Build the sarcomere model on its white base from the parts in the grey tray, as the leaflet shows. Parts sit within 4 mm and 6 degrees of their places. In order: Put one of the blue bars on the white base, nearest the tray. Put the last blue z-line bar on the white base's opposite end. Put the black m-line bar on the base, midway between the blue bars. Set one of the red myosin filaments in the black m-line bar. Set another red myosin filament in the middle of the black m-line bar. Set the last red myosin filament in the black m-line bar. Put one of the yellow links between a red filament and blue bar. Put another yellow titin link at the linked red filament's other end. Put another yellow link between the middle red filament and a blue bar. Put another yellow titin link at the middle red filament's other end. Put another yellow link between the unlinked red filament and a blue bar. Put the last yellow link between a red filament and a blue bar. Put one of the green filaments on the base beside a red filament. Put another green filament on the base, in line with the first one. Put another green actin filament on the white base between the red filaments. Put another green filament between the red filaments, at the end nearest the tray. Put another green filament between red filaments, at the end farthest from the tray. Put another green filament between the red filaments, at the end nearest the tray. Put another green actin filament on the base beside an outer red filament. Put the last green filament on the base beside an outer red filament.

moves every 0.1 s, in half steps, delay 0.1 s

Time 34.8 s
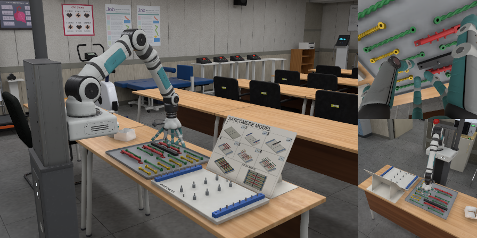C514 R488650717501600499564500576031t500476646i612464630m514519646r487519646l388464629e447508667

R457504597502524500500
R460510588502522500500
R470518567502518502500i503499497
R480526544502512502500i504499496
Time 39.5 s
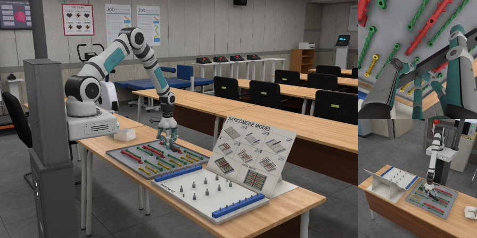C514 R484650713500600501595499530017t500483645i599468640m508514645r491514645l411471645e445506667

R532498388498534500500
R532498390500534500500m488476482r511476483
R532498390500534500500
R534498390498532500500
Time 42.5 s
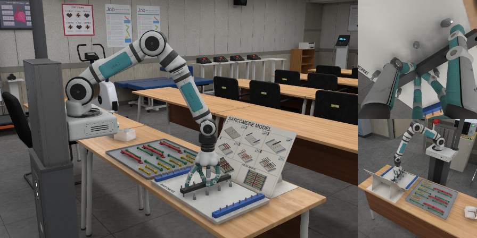C514 R529659601500600500559500419017t500482645i599468640m509514645r491514645l411471645e475510604

Rm491475483r508475484
hold
hold
Ri507498494r509475483l486496491
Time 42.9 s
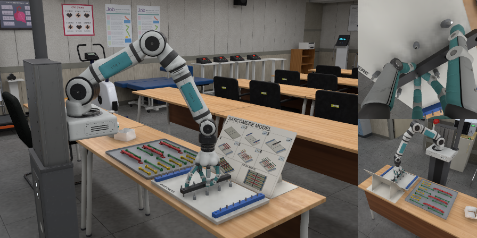C514 R529659601500600500559500419017t500482645i599468640m509514645r491514645l411471645e475510604

Rl483495489
Rl483495489
Ri508497493l486496490
Ri507498494
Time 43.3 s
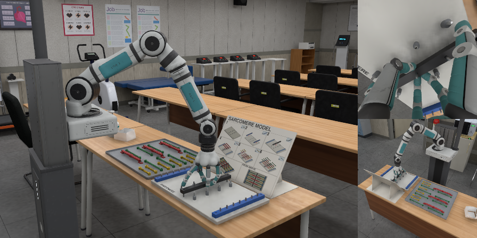C514 R529659601500600500559500419017t500482645i606466635m509514645r491514645l395466635e475510604

Rl495498496
hold
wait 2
R496498500
R494502499500498500500
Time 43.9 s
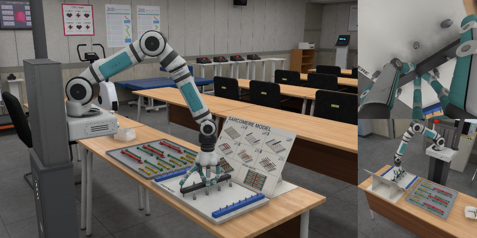C514 R529659601500600500559500419017t500482645i612464630m509514645r491514645l388464629e475510604

R494508499
R496512500
R500516500
R498518500
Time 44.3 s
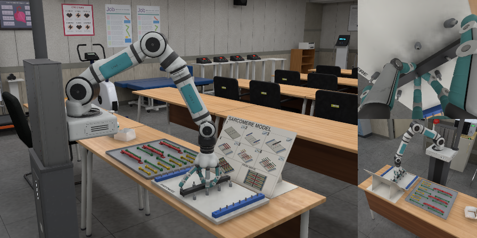C514 R529661601500600500560500420017t500482645i612464630m509514645r491514645l388464629e475511604

R498512500
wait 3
R498498500t500516491m494487493r506487493
Rt500501500m500499500r500499500
Rt500499500m501500500r499500500
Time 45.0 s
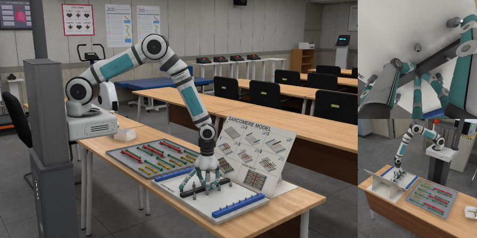C514 R529663601500600500560500420018t500482645i612464630m509514645r491514645l388464629e477513604

Rm501500500r499500500
Rt500500499m501500499r499500499
Rt500500499m501500499r499500499
Rt500498499m502502499r498502499
hold
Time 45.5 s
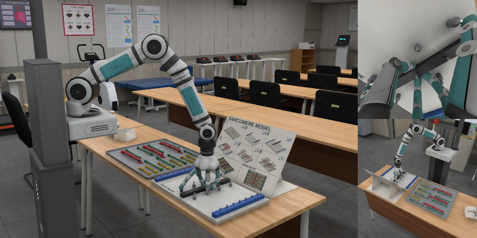C514 R529663601500600500560500420023t500480645i612464630m510516645r490516645l388464629e477513604

Rt500498500m502502500r498502500
Rt500499500
Rt500499501m502502501r498502501
Rt500499501m502502501r498502501l499500500
Rt500498501i501499499m502502501
hold
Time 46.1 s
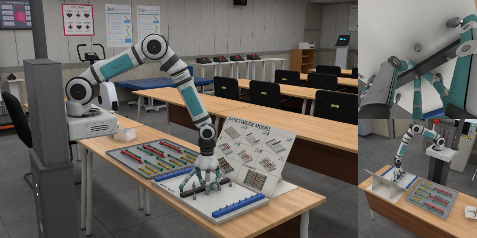C514 R529663601500600500560500420030t500477646i612464630m513519646r487519646l387463629e477513604

Rt500499501r499501501
R498490500m501501501
R498474500m502501501
R493456507500498500500
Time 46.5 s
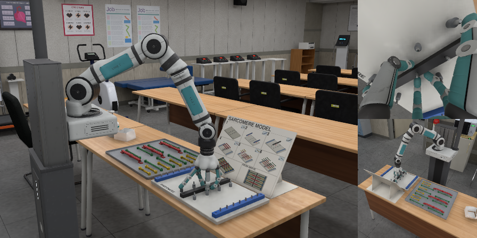C514 R529662601500600500560500420032t500476646i613463629m514520646r486520646l387464629e476512604

R482442518500494500500m501500500
R464444540500484500500
R442462564500474500500
R429482579500468500500t500499500
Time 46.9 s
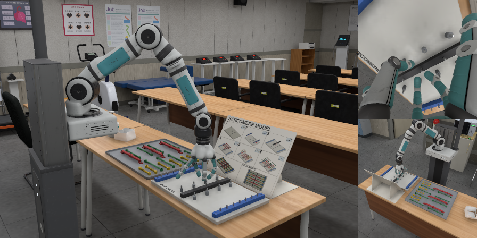C514 R523651607500600500566500425033t500476647i613463629m515520646r486520647l387464629e470503607

R424494584500466500500
R424498584502466500500
R424498584502466500500
R426498583500466502500
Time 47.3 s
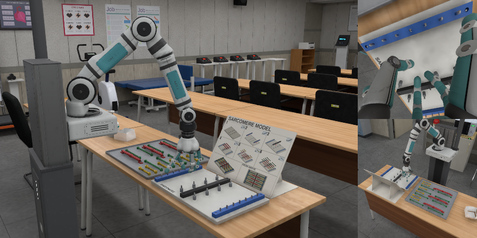C514 R507650625501600500583499444033t500475647i613463629m515520646r486520647l387464629e464496617

R426500583500466502500
R426498583502466500500
R424498584502466500500
R424498584500466500500
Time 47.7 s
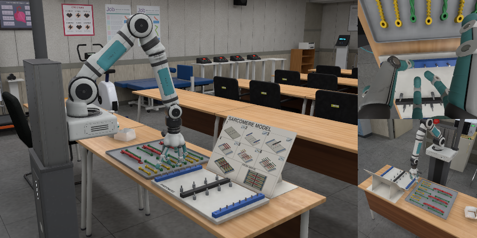C514 R491650643501600500594499466033t500475647i613463629m515520646r486520647l387464629e458492629

R424500584500466502500
R426498583502466502500
R427498581502466500500
R425498581502466500500
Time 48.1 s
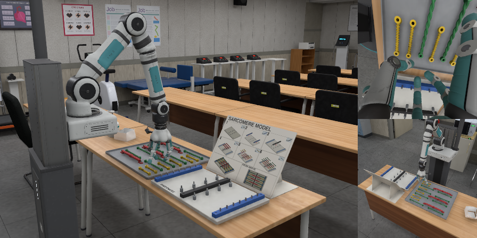C514 R475650661500600500600500491033t500475647i613463629m515520646r486520647l387464629e450491641

R426498583502468502500
R426498583502468502500
R426498583500466502500
R426498583500466500500
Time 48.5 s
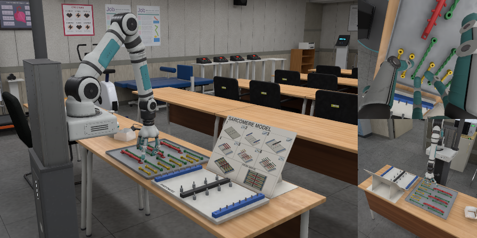C514 R458650678500600500599500516033t500475647i613463629m515520646r486520647l387464629e439490653

R428498583502466500500
R428500583502466502500
R427502581502466502500
R429510577502468502500
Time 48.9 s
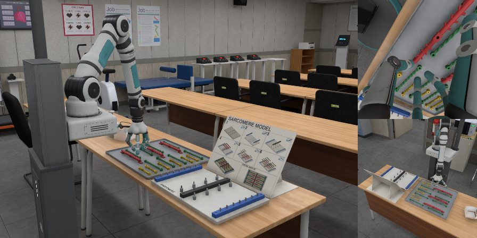C514 R443650696501600500591500541033t500475647i613463629m515520646r486520647l387464629e428492663

R438520568502470502500
R455530551500476502500
R473536531500486500500
R487530513502494500500
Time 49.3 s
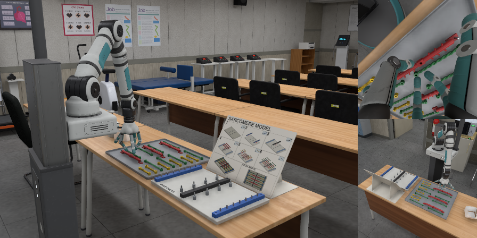C514 R431656709500600499582500558033t500475647i613463629m515520646r486520647l387464629e420497672

hold
hold
hold
R500498498500500500500
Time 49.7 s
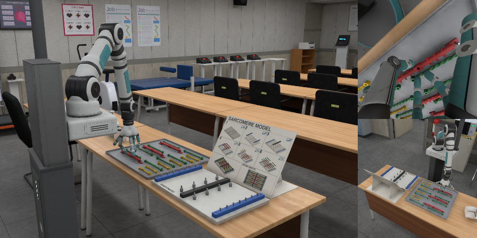C514 R430659710500600500581500559033t500475647i613463629m515520646r486520647l387464629e419500675

Rt500502500m499499500r501499500
Rt500505500m497497500r502497500
Rt500508496i498501502m495494497r504494497l501500501
Rt500501500i501500500m499499500r501499500l500500499
Rt500501500m499499500r501499500
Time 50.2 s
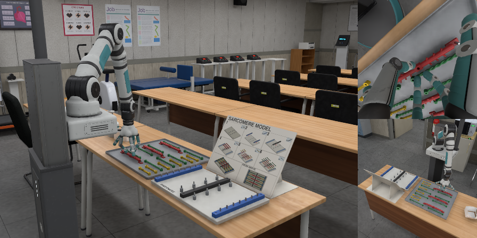C514 R430659710500600500581500559023t500481645i612463630m512516645r488516645l388464630e419501675

Rt500510496i497501503m495492496r506492496l502500501
Rt500499501i500500501m501500501r500500501l498499498
Rt500503499i499500501m498497499r502497499l497499497
Rt500494503i501500499m503504502r497504502l494498494
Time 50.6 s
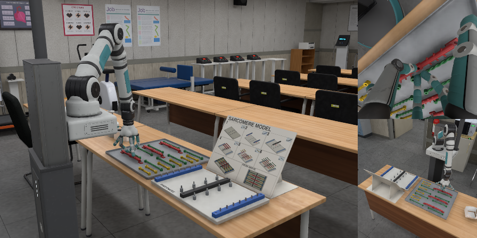C514 R430659710500600500581500559017t500484644i612464630m510513645r491513645l392465633e419501675

Rm501503501l496499496
Ri501500499
Ri503499497m501501501r499501501
R500498496
Ri503499497
hold
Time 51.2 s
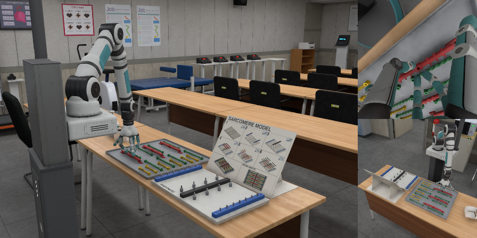C514 R430659710500600500581500559025t500480646i612464630m512517646r488517647l390464632e419500675

hold
R504502502500498500500
R508506503
R510510503
R506514501
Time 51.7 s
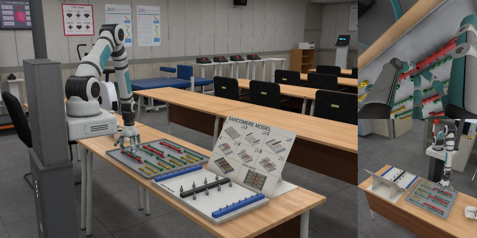C514 R431660711500600500580500560025t500480646i612464630m512516647r488516647l390464632e420501676

R502518498
R500520498
R500516498
R498512498
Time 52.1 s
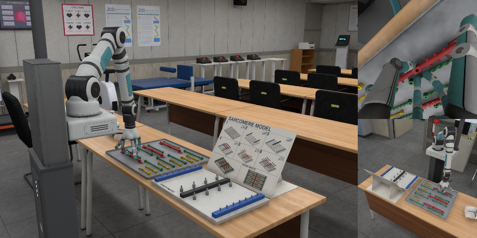C514 R432664711500600500580500560025t500480646i612464630m512516647r488516647l390464632e421505678

hold
R500500498
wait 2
Rt500501500i501500499m499499500r501498500l497499497
Rt500505500m497496500r503496500
Rr503496500
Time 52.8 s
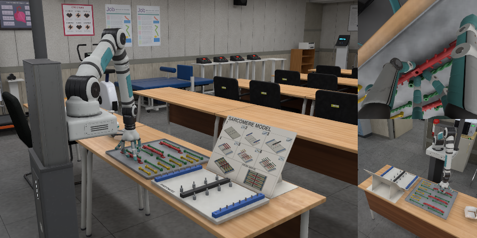C514 R432665711500600500580500560024t500480646i612464630m512516647r488516647l390464632e421506679

Rt500505500i502499498m497496500r503496500
Rt500505497i502499498m497496497r503495497
Rt500517489i499500500m490487490r510486490l500500499
Rt500527480i495501504m485480483r515479482l503501502
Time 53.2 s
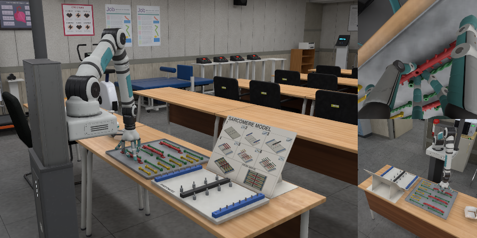C514 R432665711500600500580500560016t500484647i611464631m510513647r491513647l390464632e421506679

Rt500526481i493502506m487481485l505502504
R500496498t500527479i494502505m487479483r514479482l505502504
R500484498t500528478i496501503m487478483r514478482l503501502
R500468496t500528478i497501502m487478482r514477481l501500501
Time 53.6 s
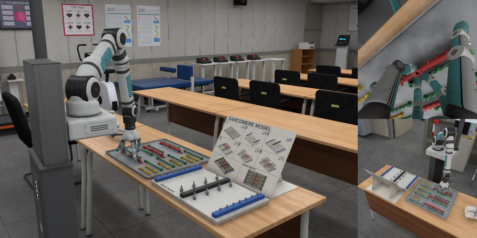C514 R432665711500600500580500560011t500486645i604466637m507512645r493512645l398467639e421506679

R505446487t500528478m487477482
R514432477i498501501r513476481
R531436451i497501502l499500499
R549450425i496502503
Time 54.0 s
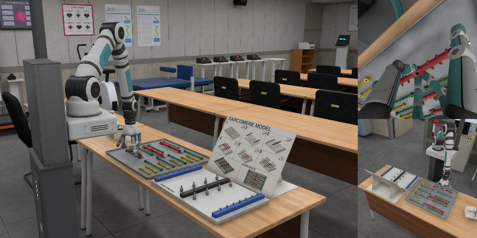C514 R433655709500600500580500560011t500486645i600467640m507512645r494512645l401468640e421498672

R560472410
R563488406
R563498404i500500499m488477482r512476481
R563498404
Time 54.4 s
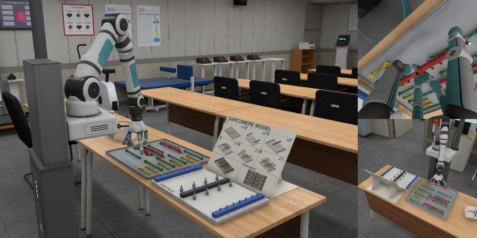C514 R445648692500600501580500560011t500486645i597469642m507512645r494512645l404469643e428490661

R563498404
R563498404i496501502m489476482r512475481
R563500404i494502503
R563500402
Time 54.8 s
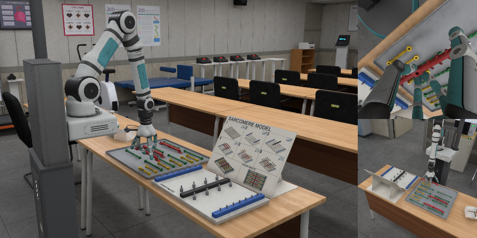C514 R459648672500600501580500560011t500486645i596469641m507512645r493512645l405469643e439488650

R565500401t500529477i495501502r511475481
R565498403
R565498403
R565500403
